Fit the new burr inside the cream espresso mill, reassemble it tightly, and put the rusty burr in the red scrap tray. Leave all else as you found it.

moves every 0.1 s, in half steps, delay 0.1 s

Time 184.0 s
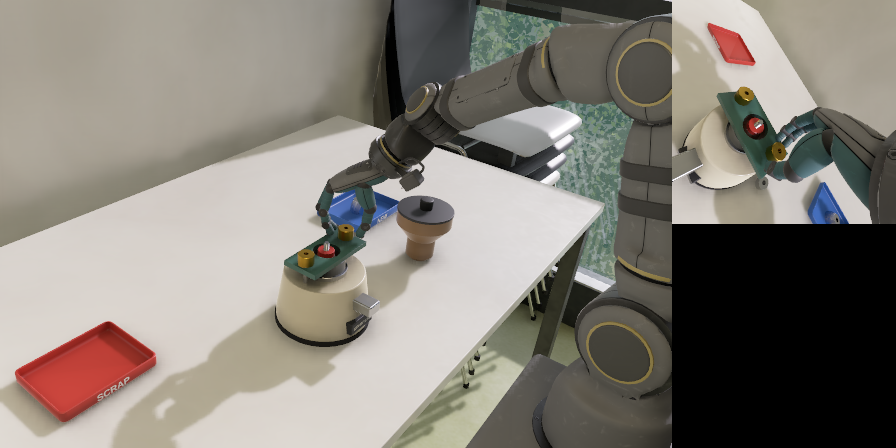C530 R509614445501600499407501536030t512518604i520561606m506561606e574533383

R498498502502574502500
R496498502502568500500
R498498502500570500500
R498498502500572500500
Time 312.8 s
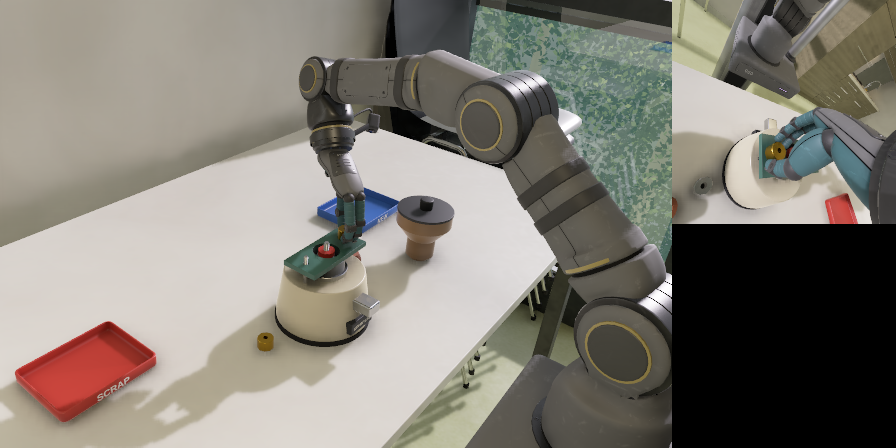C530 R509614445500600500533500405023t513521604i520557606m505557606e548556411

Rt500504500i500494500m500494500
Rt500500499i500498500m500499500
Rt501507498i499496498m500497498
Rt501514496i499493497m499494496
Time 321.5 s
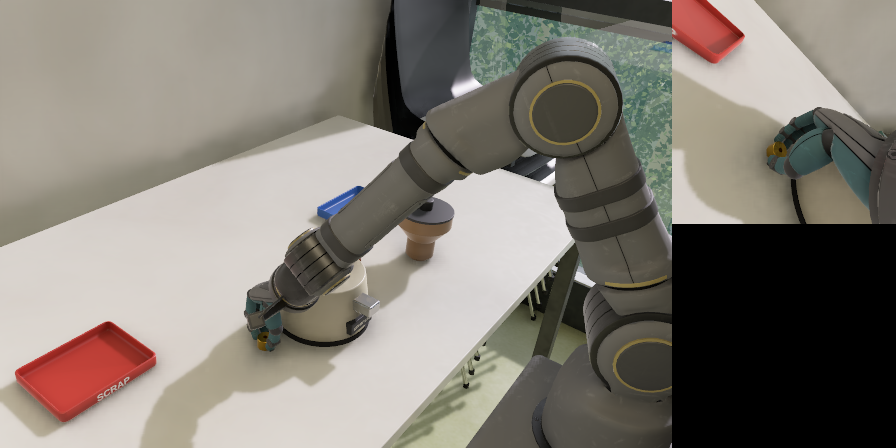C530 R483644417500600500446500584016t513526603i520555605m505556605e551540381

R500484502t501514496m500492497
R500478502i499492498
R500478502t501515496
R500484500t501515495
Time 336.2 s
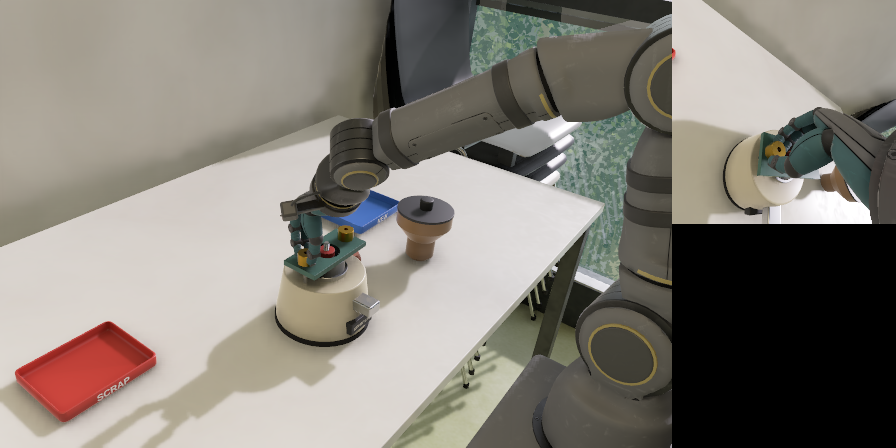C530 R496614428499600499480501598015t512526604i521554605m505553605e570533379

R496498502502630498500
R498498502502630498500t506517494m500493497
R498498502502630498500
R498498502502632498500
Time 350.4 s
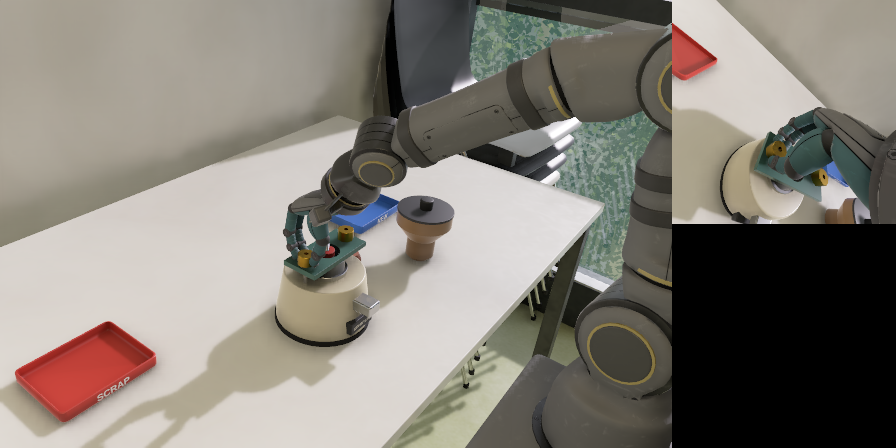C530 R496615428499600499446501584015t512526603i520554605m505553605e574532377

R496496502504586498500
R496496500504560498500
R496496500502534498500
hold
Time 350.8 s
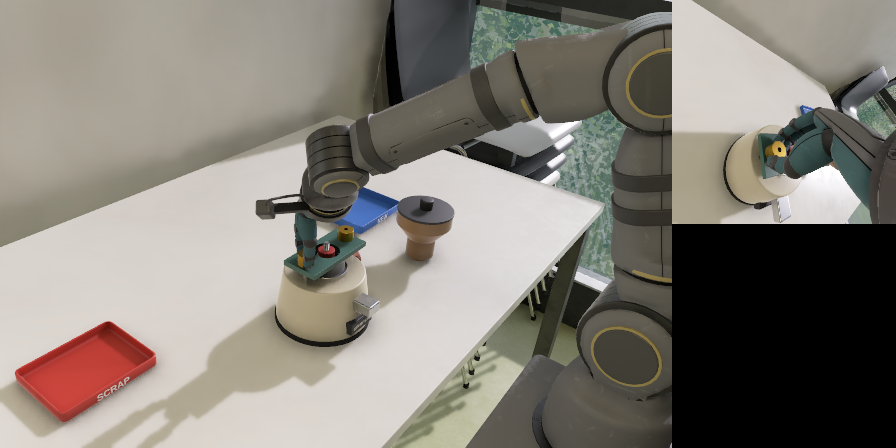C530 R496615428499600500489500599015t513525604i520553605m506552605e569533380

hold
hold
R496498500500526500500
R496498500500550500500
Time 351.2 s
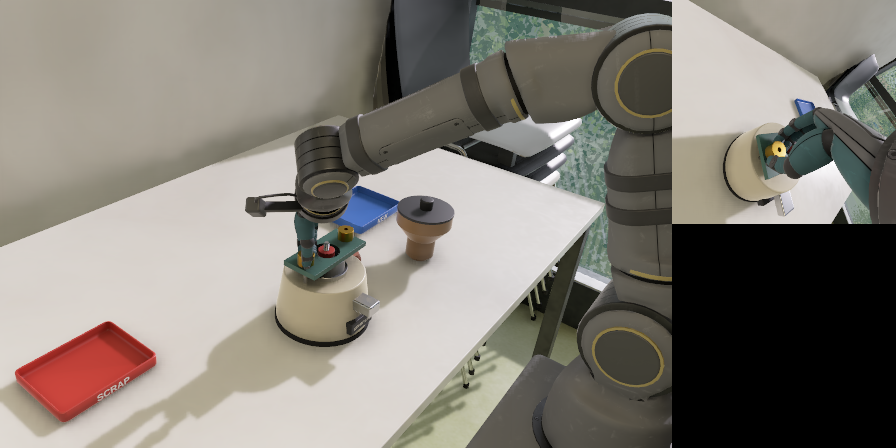C530 R496615428499600500497500600015t513525604i520553605m506552605e567534381

R496498502500560498500
R496496502502552498500
R496496502502536498500
R498496502502522498500
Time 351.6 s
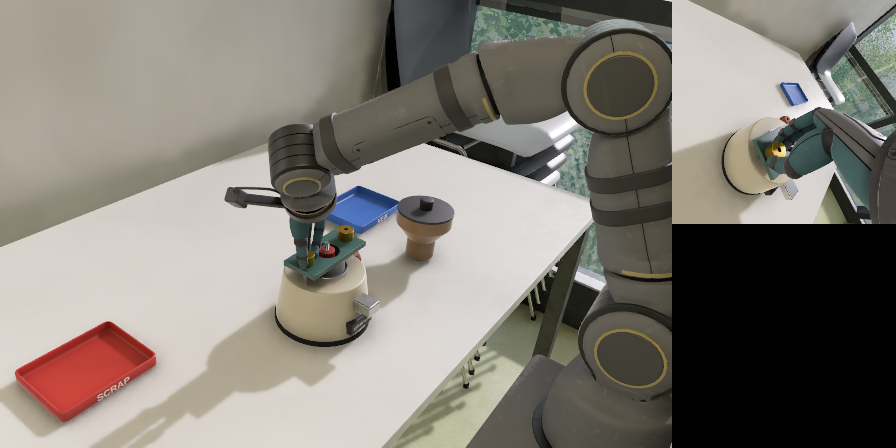C530 R496615428499600500530500595015t513524604i520553605m506552605e560537385

R498496502500510498500
Rt502517495i499490497m499493497
R498496502500500500500
hold
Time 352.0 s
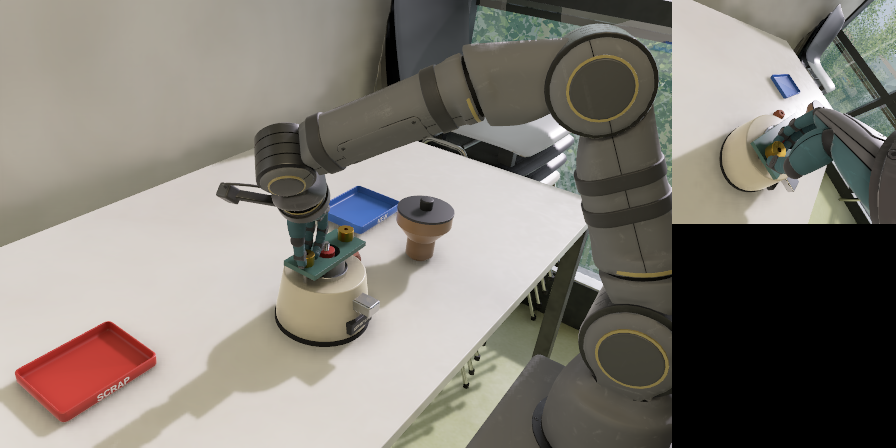C530 R496615428500600500536500593015t513525604i520553605m505552604e559537385

R498498502
R498498502500504500500
R498498502500524500500
R498498502500548500500
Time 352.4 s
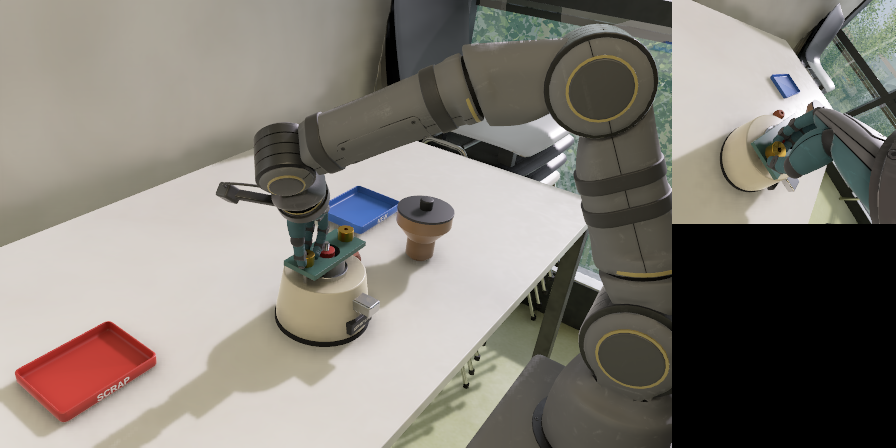C530 R496615428499600500540500592015t512525604i520553605m505552604e558538386

R498498502500558498500
R498498502500554498500
R498498502500538498500
R500498502500522500500
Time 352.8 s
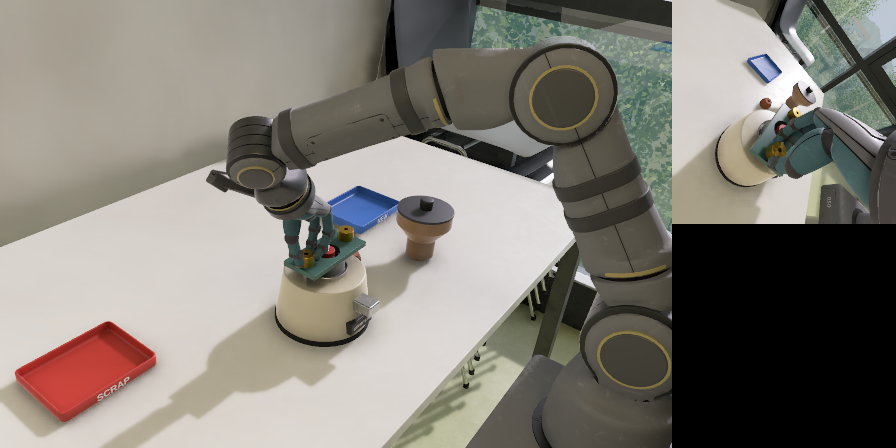C530 R495615428500600500565500576015t512525604i520553605m505552605e553541388

R500498502500510500500
hold
Rt505514495i498492497m500494497
Rt505512496m500495498
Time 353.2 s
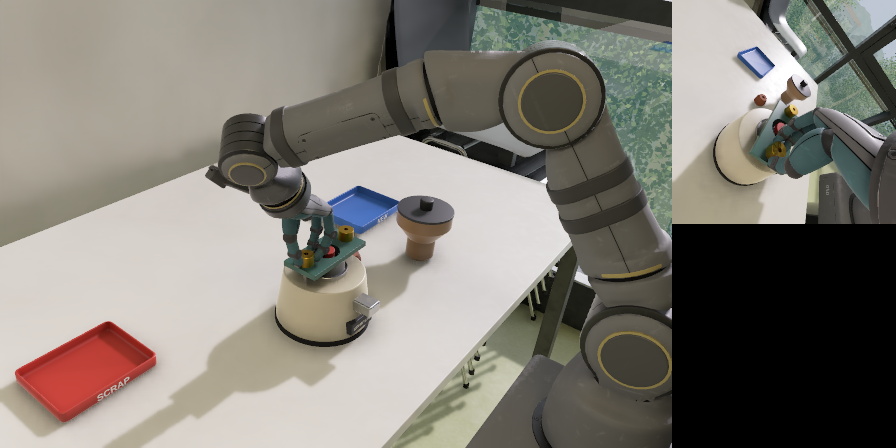C530 R495615428500600500570500571015t512525604i520553605m505552605e551542389

Rt505514495m500494497
R500498502500504500500t504517494i498490497m500493497
R500496502500526500500
R498496502500550500500
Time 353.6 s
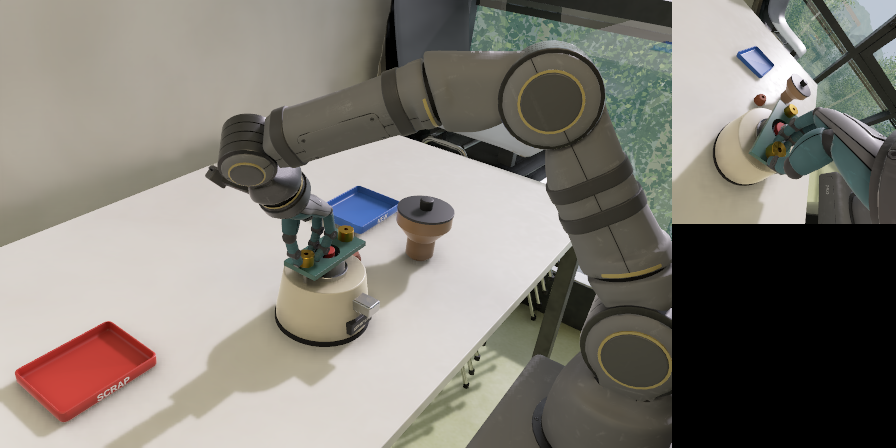C530 R495615427500600500573500568015t513525604i519553605m505552604e550543389

R500498502500560500500
R500498502500554500500
R500498502500538500500
R500498502500522500500
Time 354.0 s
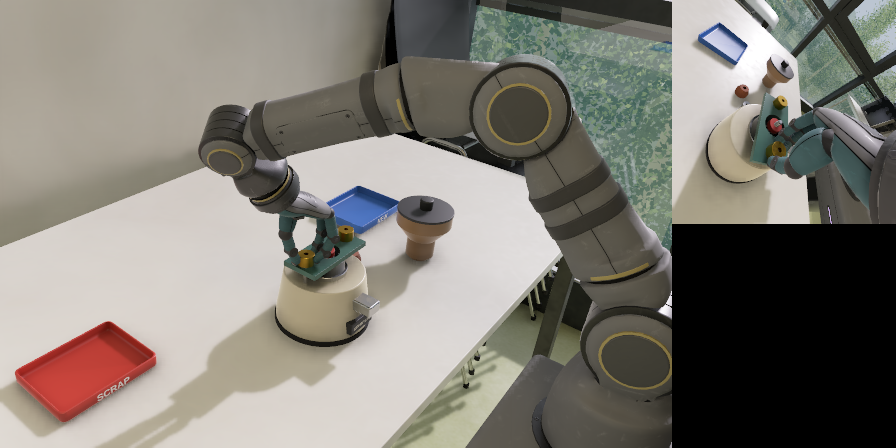C530 R495615427500600500590500544015t512525604i519553606m505552605e546546392

R500496502500510500500
hold
hold
R500498502500526500500
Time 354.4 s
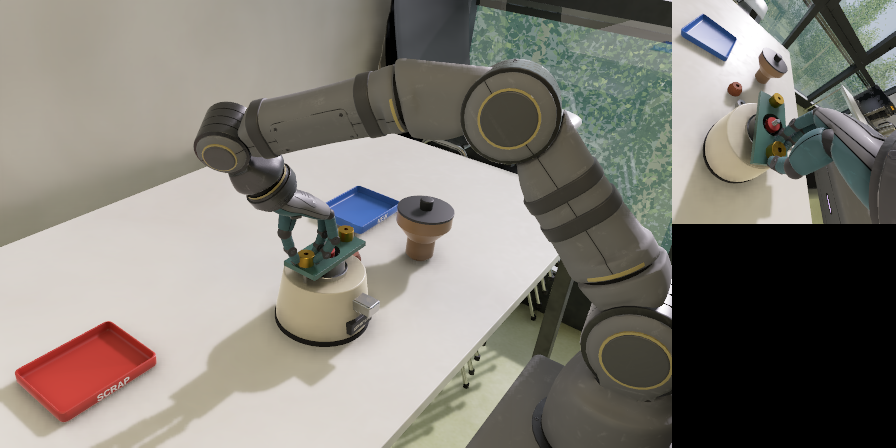C530 R495615427500600501593500538015t512525604i519553606m505552605e544548392

R500498502500550500500
R500498502500562500500
R500496502500556500500
R502496502500538500500
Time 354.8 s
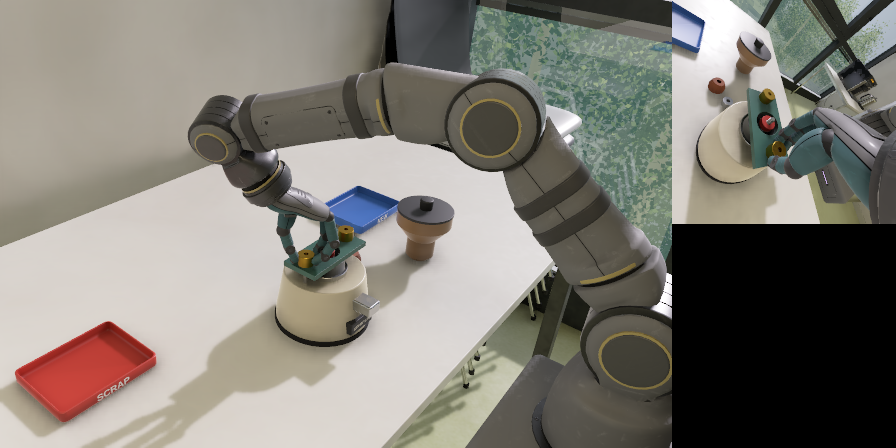C530 R495615427500600501599500512015t512525604i519554606m505552605e541551394

R502498502500524500500
hold
hold
hold
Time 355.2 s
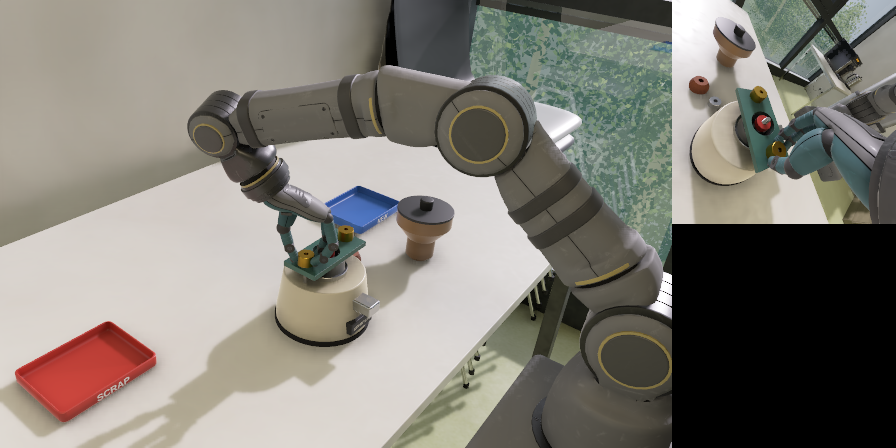C530 R495615428500600501600500497015t512525604i519553606m505552605e540553396

R500496502500494500500t503513497i499492498m500494498
R500496502500482500500t501504499i500497499m500498499
R500498502500446500500t500499500i500501500m500501500
R502498502498410502500t500499500i500501500m500501500
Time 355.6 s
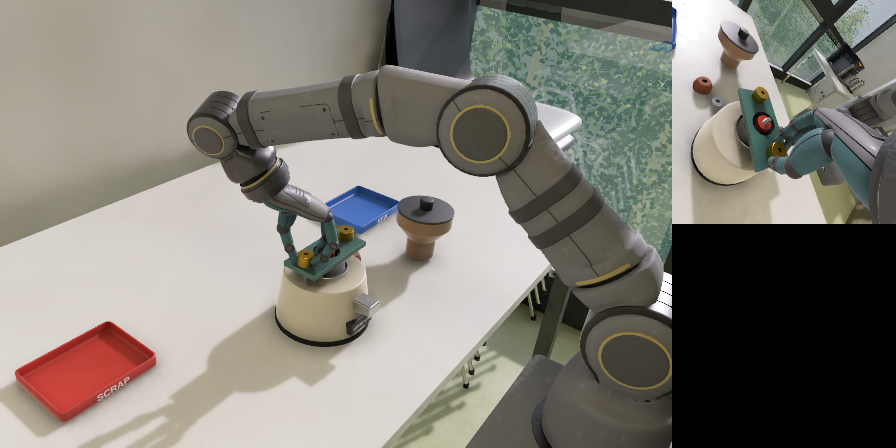C530 R495615428501600501600499509017t512524604i520554606m505553605e540552395

R502498500498384500500t500498500i500502500m500502500e555442466
R502498500500376500500t500498500i500502500m500502500
R500498500500374500500t500495500i500506500m500505500
R502498500500374500500t500495500m500505500
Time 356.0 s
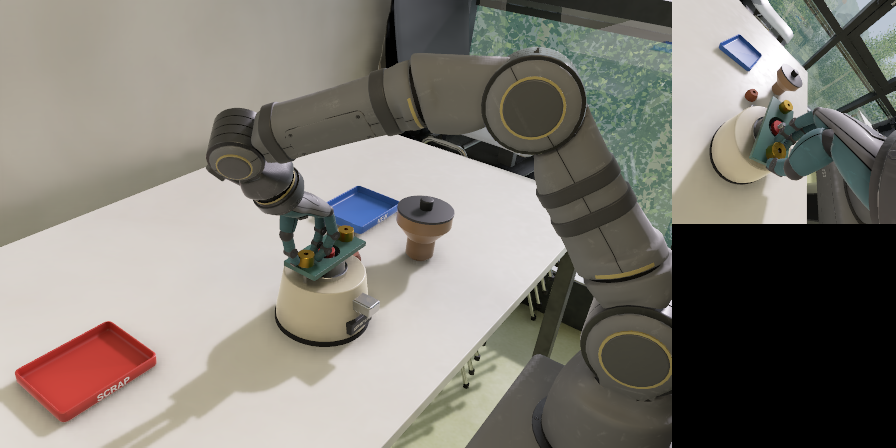C530 R495615428500600500575500567021t512521604i520556606m505555605e548544390

R502498500500374500500m501504500
R502500500500374500500t501499500i500501499
R500500500500374500500
R500500500500380500500t501503500i500495499m500498500
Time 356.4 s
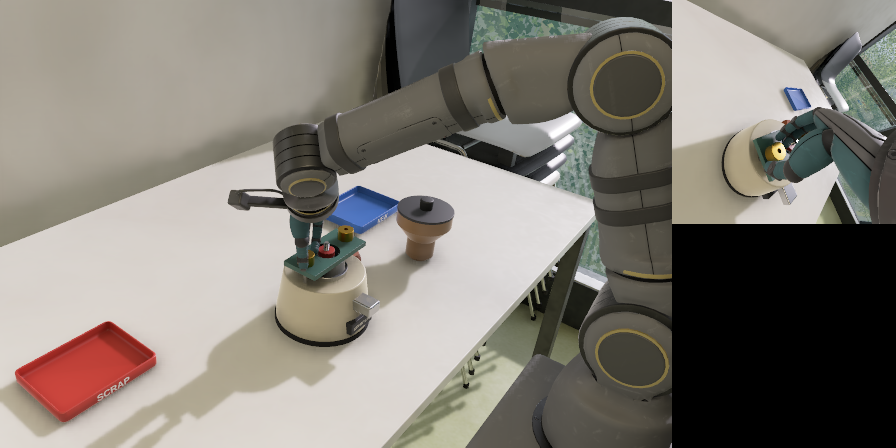C530 R496615428500600500506500600030t512518604i520561605m505560605e563535383

R500498500500406502500t500505500i500496500m500495500
R500498500500440502500
R500498502500470502500t500504500i500497500m500495500
Rt500503500i500496500m500498500
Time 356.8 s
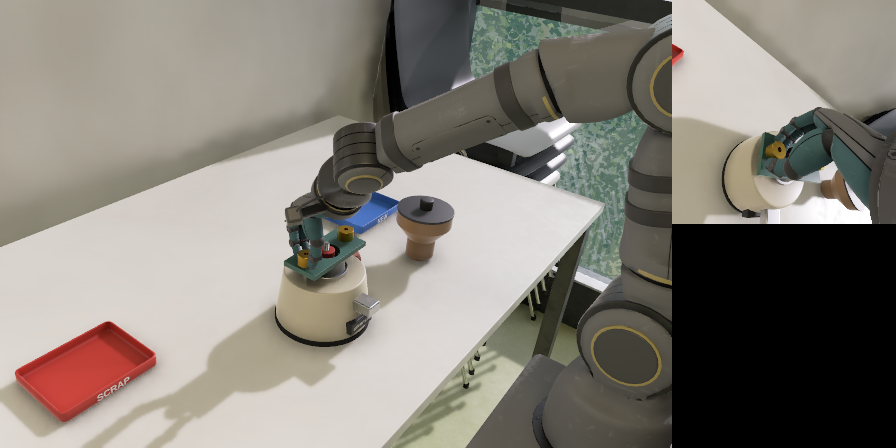C530 R496615428499600501453499588021t513522604i520557605m505556605e574532377

Rt500503500i500496500m500501500
Rt500499500i500501500m500499500
Rt500506498i500498499m500495498
R500500500500504500500t501509498i499496499m500494498
R500500500500526500500t501508498
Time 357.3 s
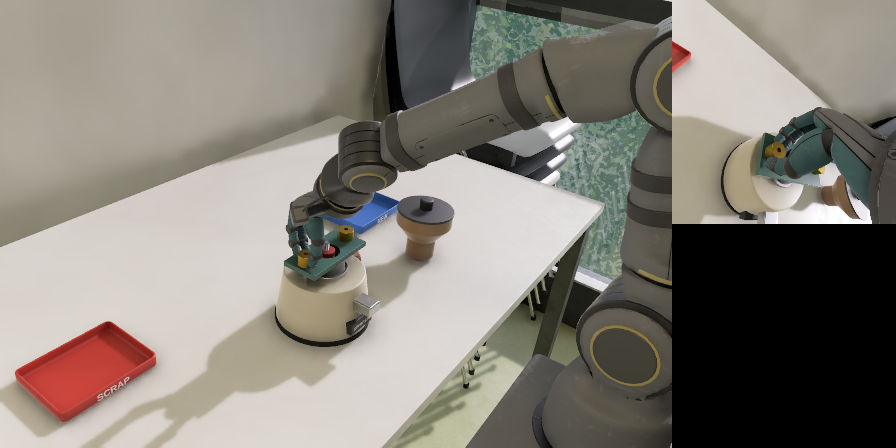C530 R496615428499600500452499588018t513524604i520555605m505555605e574532377

R500500500500548500500t501509498i499496499m500495498
R500500500500558500500t501510497i499495498m499493497
R500500500500554500500t502512496i499494498
R500498502500538500500
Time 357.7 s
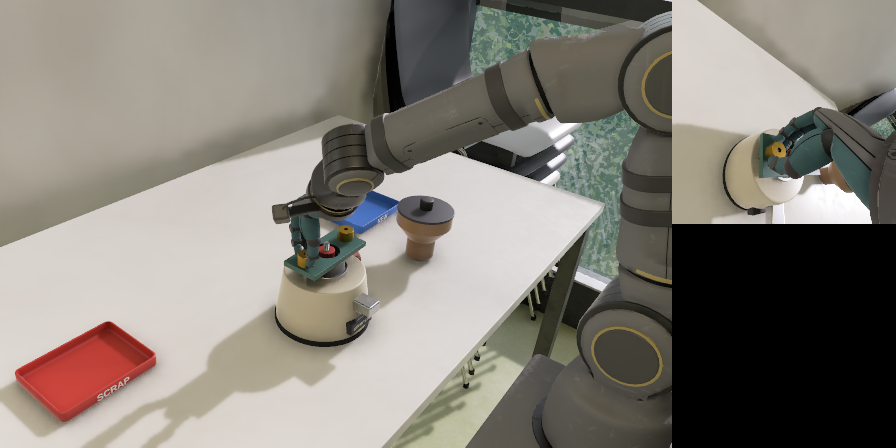C530 R496615427499600500473499596016t512525604i520555605m506554605e571533378

R498498502500522500500t504513496i499492498m500494498
R498500502500510500500t505515496m500493498
Ri499492498
Rt505516495i499491498m500492498
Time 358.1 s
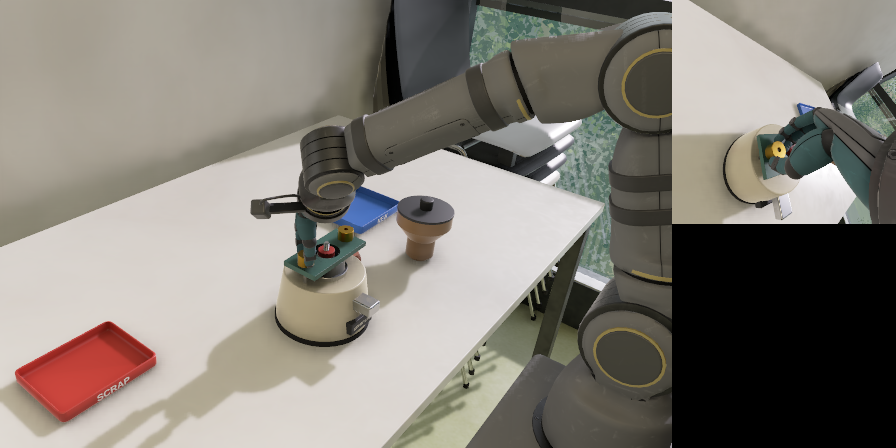C530 R496615428499600501490499600015t510526603i520554605m505553604e568533380

hold
hold
R498500500500526500500
R498500500498550500500t506516495i498491497
R498500500498560500500
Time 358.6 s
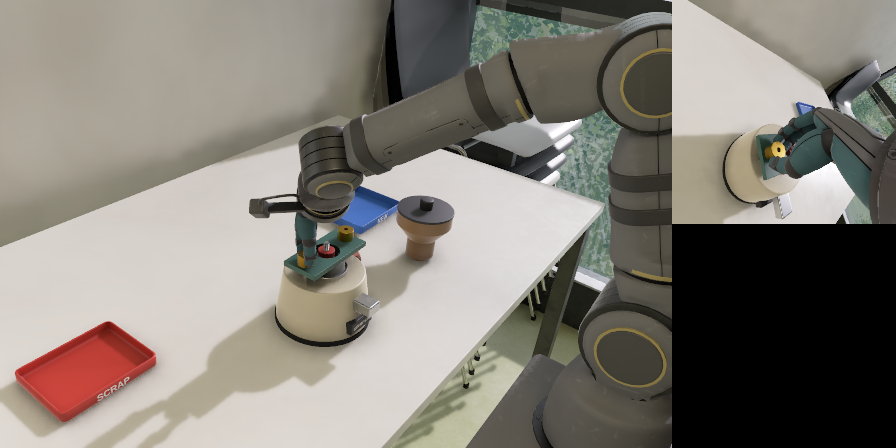C530 R496615428499600501499499600014t510526604i521554605m505552605e566534381

R500500500500554500500t508516494m500492496
R500500500500538500500
R500500502500522500500
R498500502500510500500
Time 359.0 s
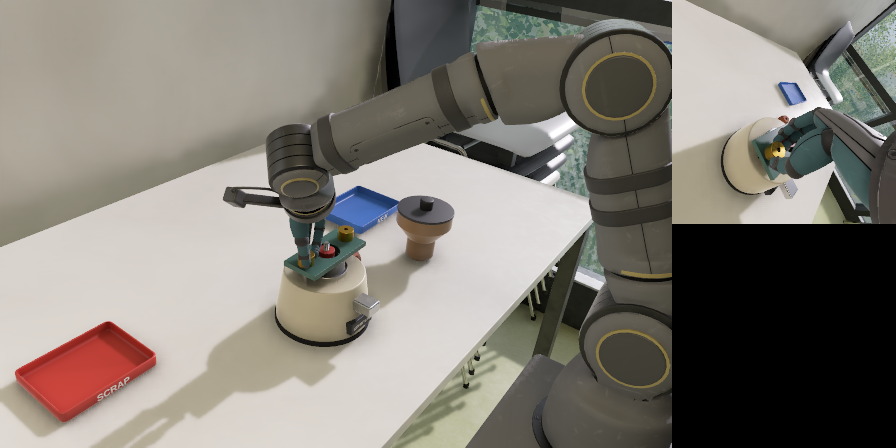C530 R496615427500600501527499596014t510526603i520553605m506553605e561536384

Rt509516495m499492497
hold
hold
Rt505509498i499496499m500496499
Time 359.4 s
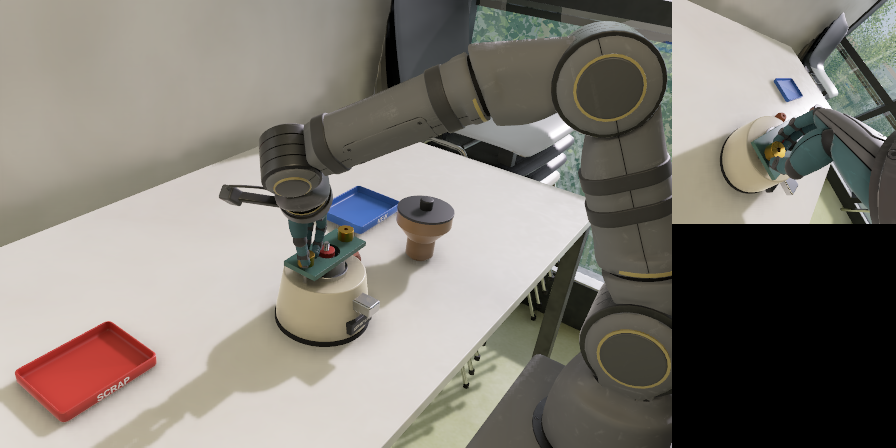C530 R496615428500600501531499595015t509525604i520553605m506553605e560536384

Rt499500500i500499500m501500500
Rt500499500i500501500m500501500
Rt500499500i500502500m500502500
R500500500t501498500i500502500m500502500
Rt501497500i500503500m500503500
Rt502494500i500505500m500506500
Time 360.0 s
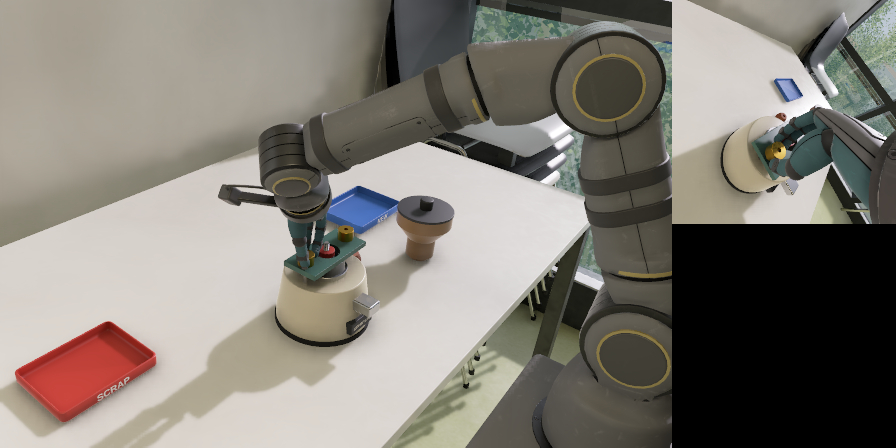C530 R496615427500600501531499595020t509523604i520556605m506556605e560536384

Rt503495501
hold
hold
Rt501500500
Rt501500500
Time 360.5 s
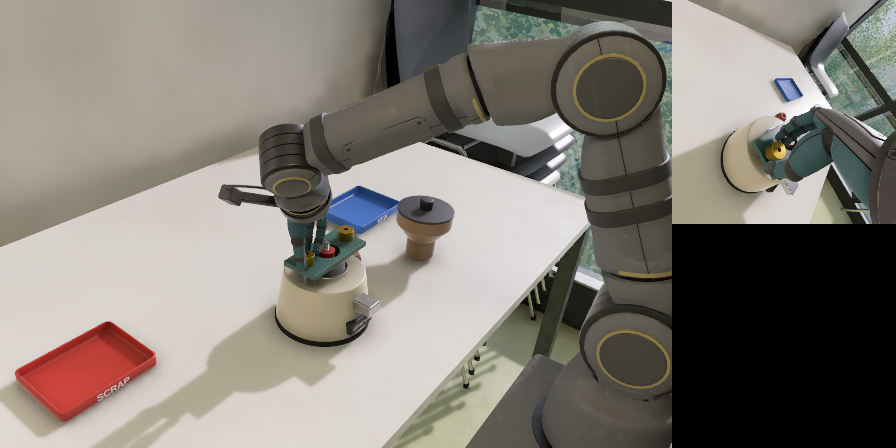C530 R496615427500600501531499595030t512518605i520560605m506561605e560536384

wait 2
R500482502
R500468502
R500464502500492500500
R502474502500478500500
R502482504498446500500
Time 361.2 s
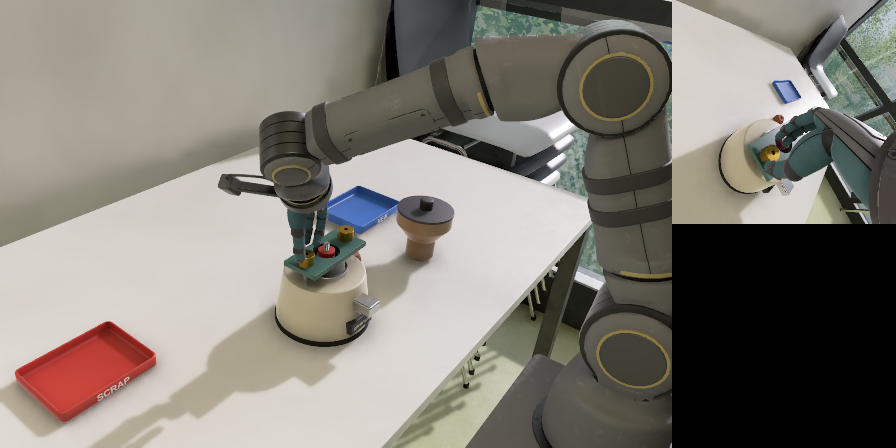C530 R495610427499600501529499596030t512518605i520560605m506561605e563535383

R502486506498416500500
R503488510500394500500
R503492512500386500500i500501500
R503494512500394500500
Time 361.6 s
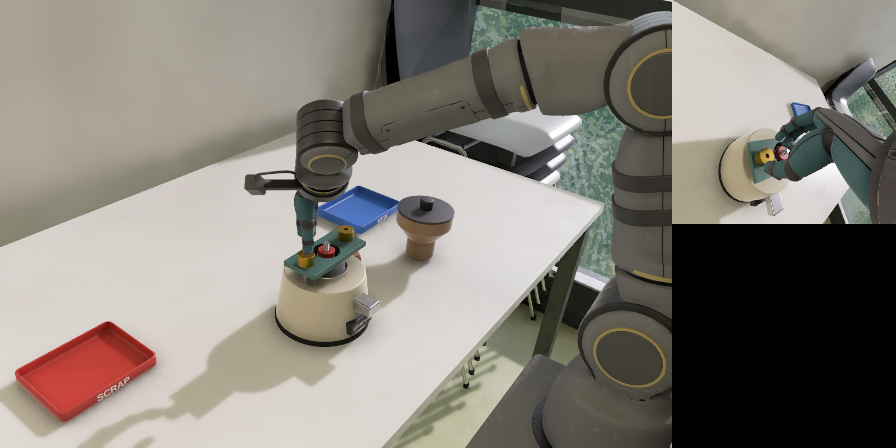C530 R496608428500600500487500599030t512518605i520560605m506561605e571533378

R501496512500406500500
R501496512500414502500
R501496512500418502500
R503498514502420500500
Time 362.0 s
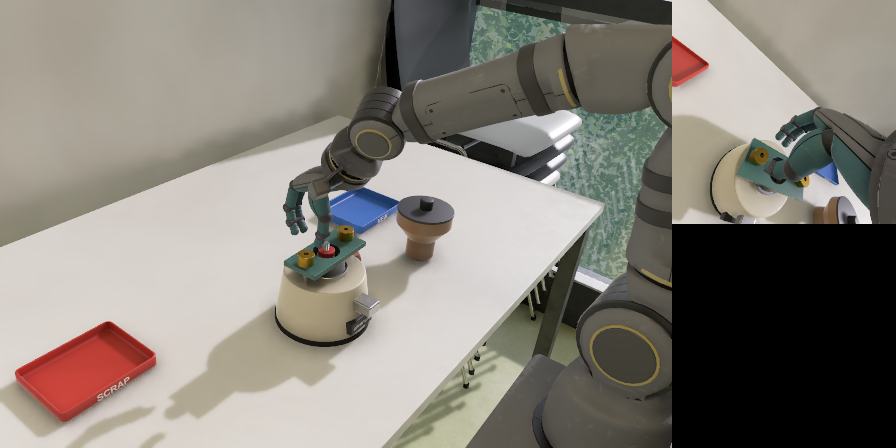C530 R496607430500600499428501569030t512518605i521561605m506561605e578532375

R501498512502420500500
R501498514500408500500
R501498514500394502500
R501498516500384504500
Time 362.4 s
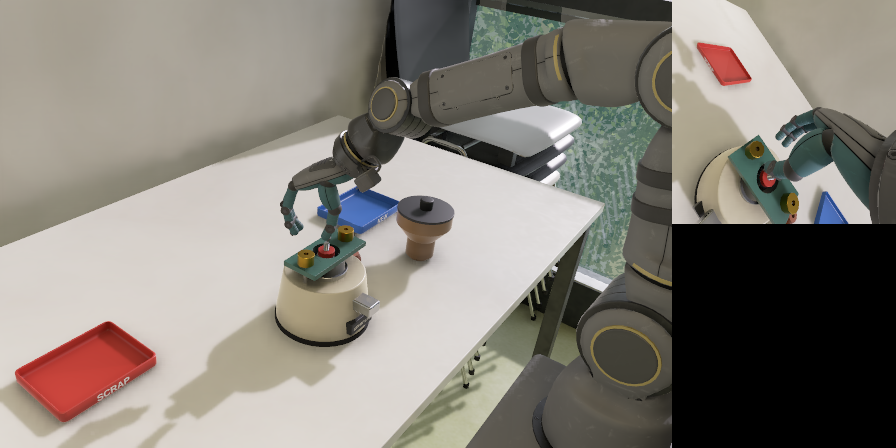C530 R497607432501600500405501532030t512518605i520561605m506561605e577532378

R501498518500378504500
R503498518500378502500
R507500521500376500500
R509500519500378500500
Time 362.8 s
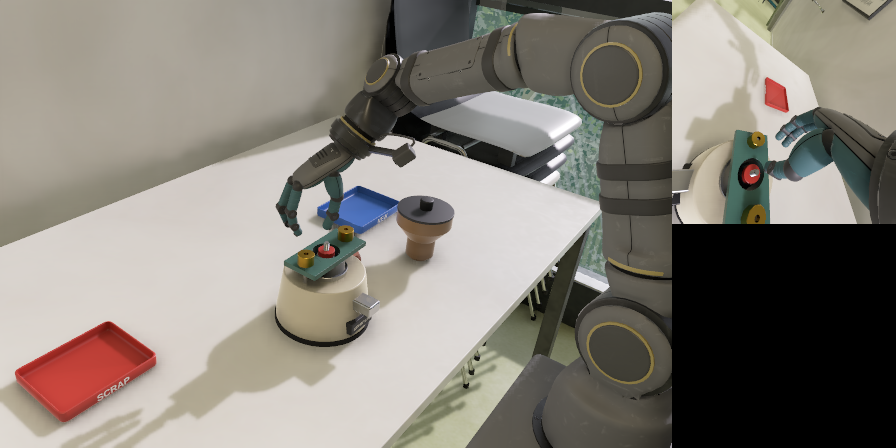C530 R497607435500600500412500453030t512518605i520561605m506561605e564538394

R511500519498378500500
R517500521498378500500
R520500524498378500500
R534500529500384500500
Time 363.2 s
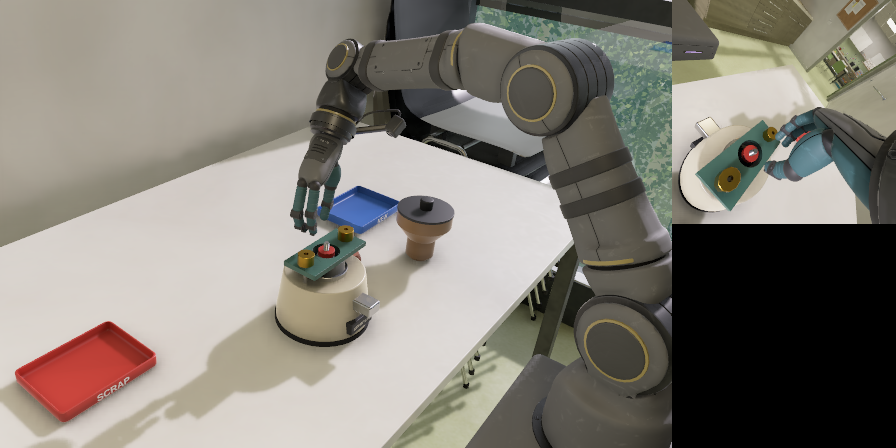C530 R499607439500600500468500405030t512518605i520561605m506561605e554550408

R548500532500390500500
R550504530500414500500
R539508521500440500500
R523508512500466500500
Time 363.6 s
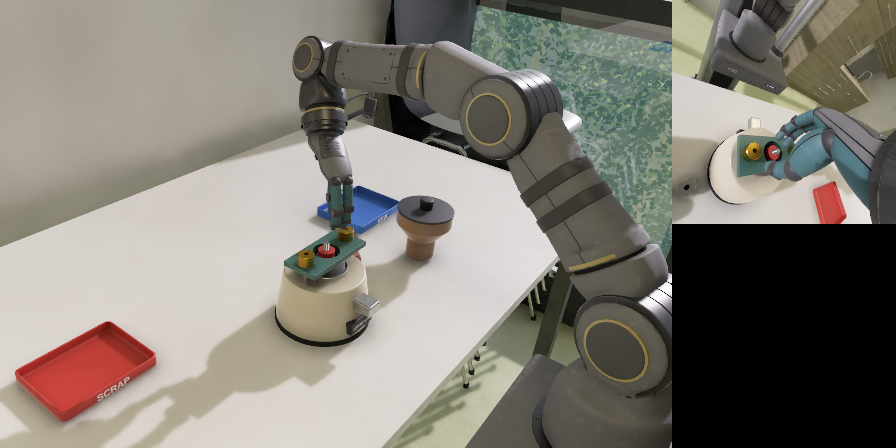C530 R507608444500600500530500404030t512518605i520561605m506561605e549556412

R512506505500482500500
R506504502500490500500
R504502502
hold
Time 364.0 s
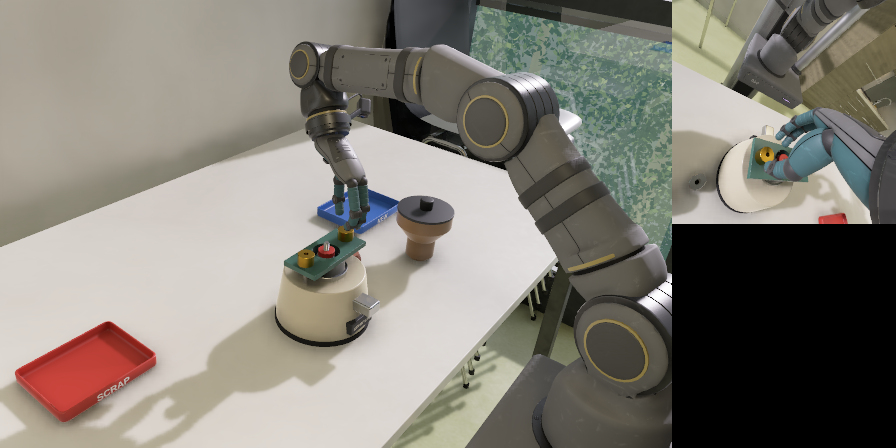C530 R509609445500600500541500409030t512518605i520561605m506561605e549556412

hold
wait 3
R500512502
R502522502t500503500i500497500m500497500
R502532500t500505500i500495500m500495500
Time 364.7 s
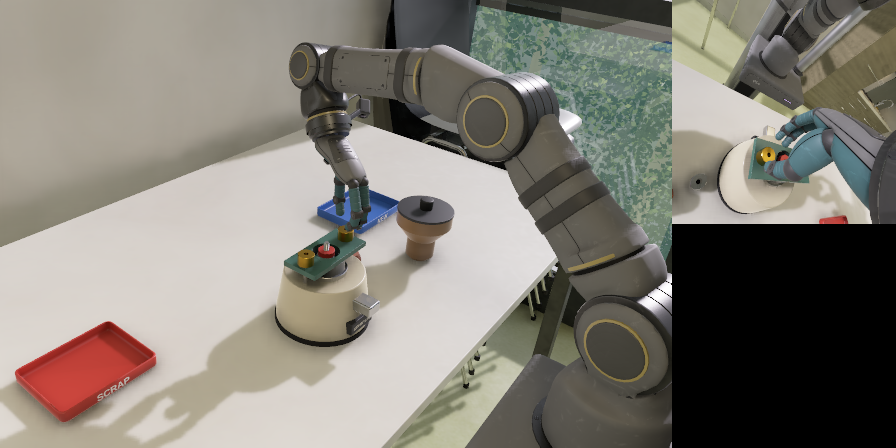C530 R509610445500600500541500409030t512518605i520561605m506561605e549557412

R500530500t500505500m500495500
R500520500t500505500i499495500m500495500
Rt500499500i499495500m500495500
Rt500499500i500495500m500495500
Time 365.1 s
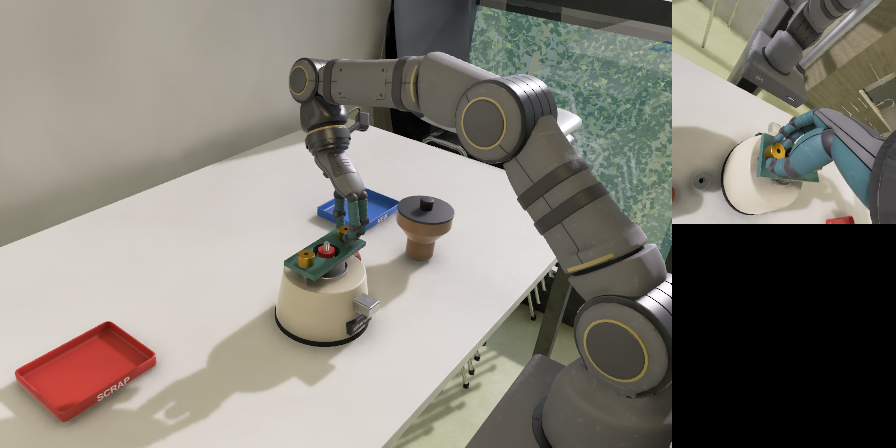C530 R509614445500600500541500409021t512522605i520556605m506556605e549557413

Ri500495500m500499500
Rt501505499i500498499m499498499
R500500502500506498500t501513497i499496498m499495497
R500500502500544498500t502518495i499493497m499492496
R500500500500586500500t501513496i499494498m500494497
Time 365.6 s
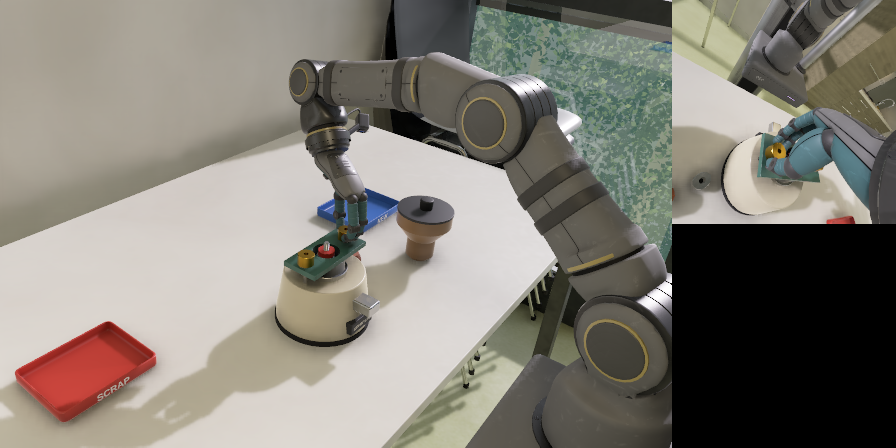C530 R509615445500600500541500409017t512523604i520553605m505553605e549557413

R502498500502616500500t502513497i499493498m500494498
R502498500500628500500t502514496i498492498m500493498
R500498500500630500500t503516495m500492497
R500498500500630500500t503518494i498491497
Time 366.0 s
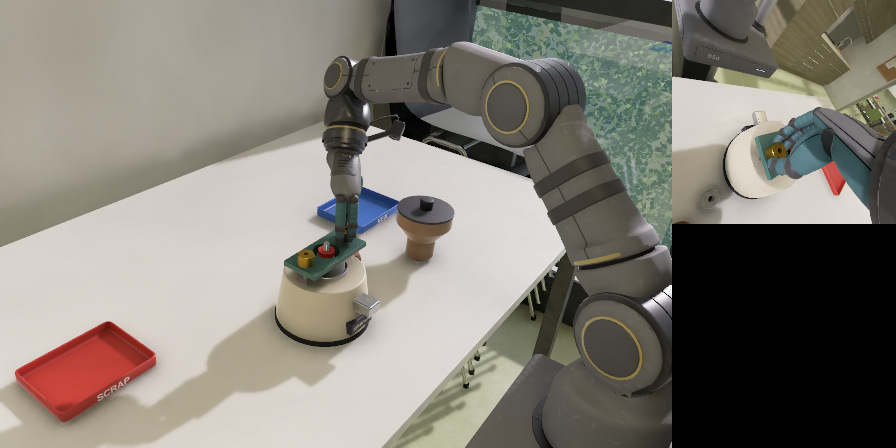C530 R509615445500600500482501402016t511524604i520552605m505553605e556550411

R500498500500630500500t504518494m499491496
R502498500500630502500
R502498500500630502500m499492497
R502498500500630500500
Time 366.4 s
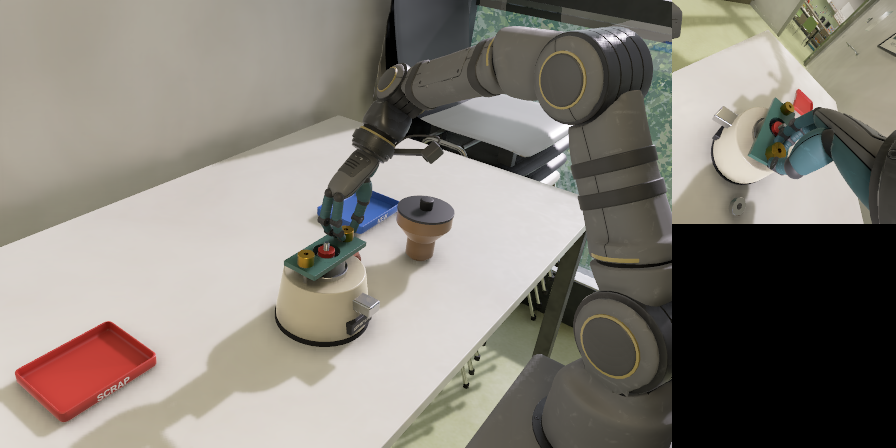C530 R509615445500600500412500453015t511524604i520552605m505552605e568537396

R502500500500630500500
R502500500500626500500
R502500500500608500500
R500500500502586500500
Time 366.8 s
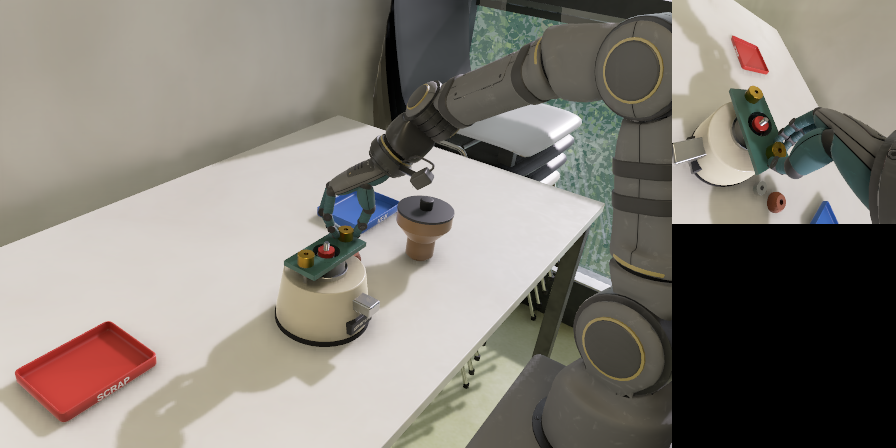C530 R509615446500600499402500521015t512525604i520553605m505552605e574533385

R500500500502570498500
R500498500500566498500
R500500500500564500500
R500500500500564500500
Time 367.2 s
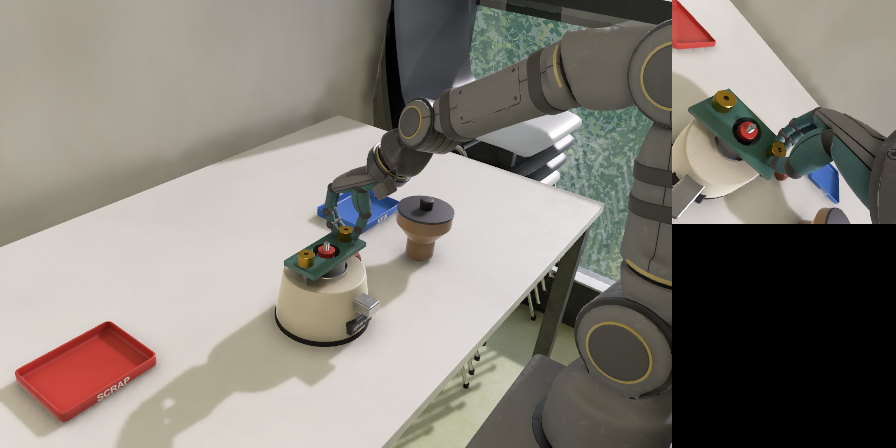C530 R509615445500600499424501565015t512525604i520553605m505553605e577532379

R500500500502564498500
R498500500500570498500
R500498500502590498500
R500498502502604498500
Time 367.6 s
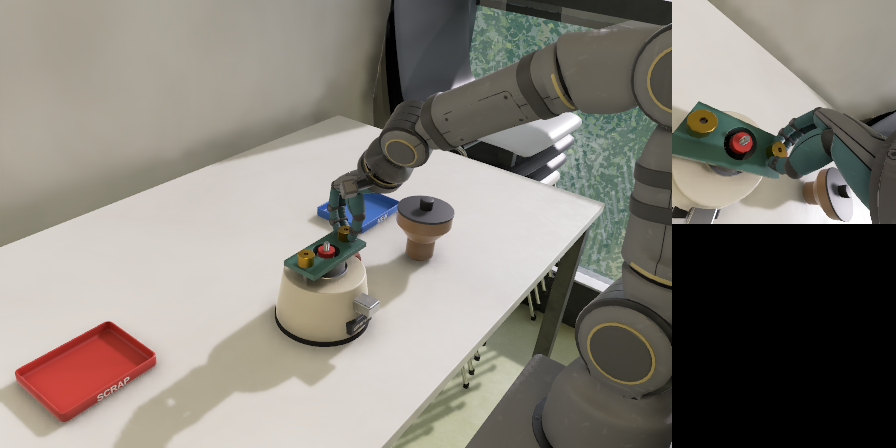C530 R509615445499600499462501592015t511525604i520553605m505553605e575532379

R500498502504592498500
R500498502502568498500
R500498502502538498500
R500498502500520498500
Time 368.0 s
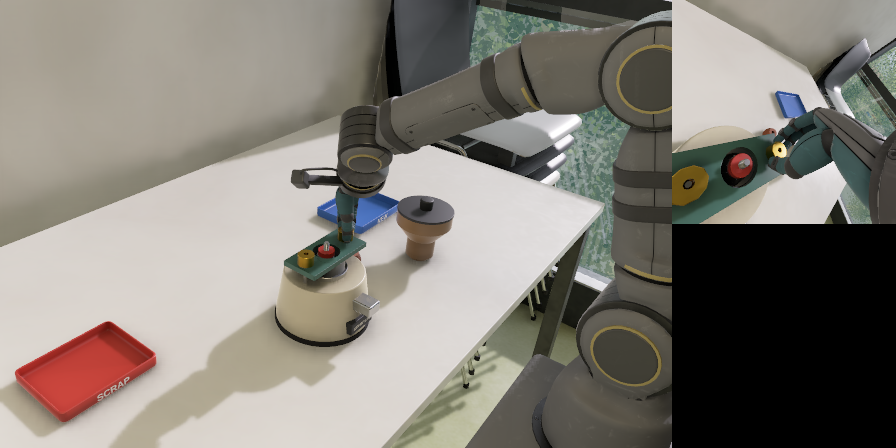C530 R509615445499600500509500600015t511525604i520553605m505553605e570533382

hold
hold
hold
hold
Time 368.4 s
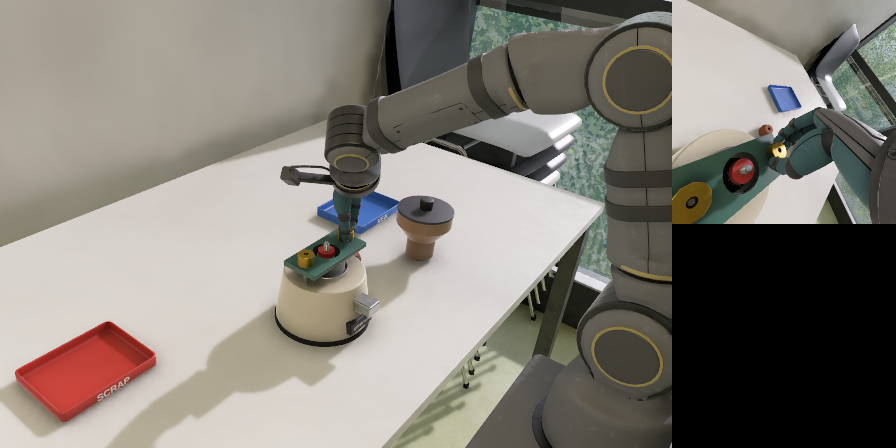C530 R509615445500600500517500599015t510525604i520553605m505553605e568534383

hold
hold
R502498502
hold
Rt506517495m500490496
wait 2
R500498502500506500500
R500498502500526500500
R500498502500550500500
R500498502500558500500
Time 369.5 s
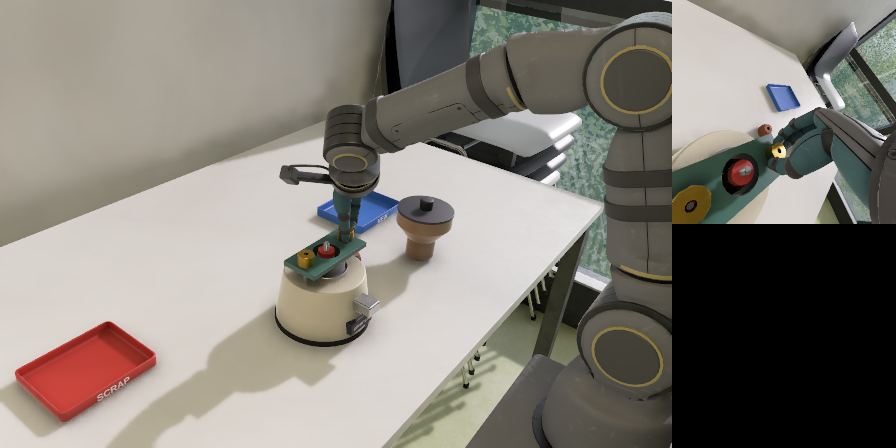C530 R509615446500600500526500597015t511524604i520552605m506552605e566535384

R500498500500554500500t507519494m499491496
R500498500500538500500
R502498500500524500500
hold
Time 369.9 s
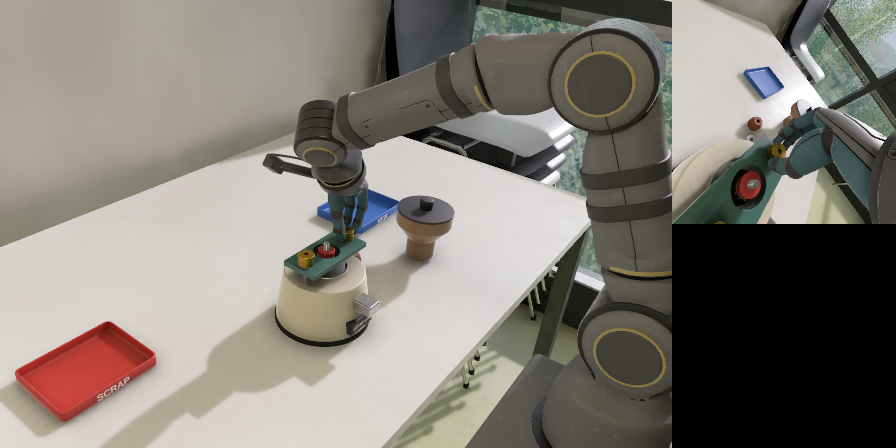C530 R509615446500600500553500585015t512524604i520551605m506553605e561537387

hold
hold
R504498500500526500500
R504498500500550500500
